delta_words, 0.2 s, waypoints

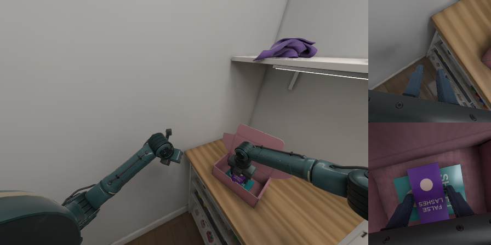R 280 557 397, 16 98 13, 66 0 -75, 61. L -50 460 422, 17 87 47, 94 0 -35, 25. Base. Head 19 31. Camera 591, 0 51 86, 100 0 0

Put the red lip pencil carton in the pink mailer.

R right 1 up 40 near 1 tipaway 0 L right 0 B500500500
